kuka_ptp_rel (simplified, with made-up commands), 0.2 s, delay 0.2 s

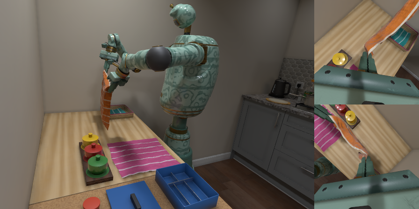R joints 61 15 -37 95 111 -140 28, 511 -75 372, 18 32 -93, 97 -22 12, 2. L joints 86 51 -96 124 76 -64 56, 454 125 293, 43 -37 -82, -67 -74 -2, 2. Torso joints 451. Base. Camera 352 1169 537, -15 -95 -28, -99 13 10

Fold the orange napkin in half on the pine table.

R: PTP_REL {A1 -0.74, A2 0.51, A3 -0.81, A4 0.35, A5 -2.93, A6 1.55, A7 -6.95}
R: GRIP(0.0)
L: PTP_REL {A1 4.23, A2 -2.07, A3 -1.31, A4 -0.18, A5 6.02, A6 -6.51, A7 -1.71}
L: GRIP(0.4)
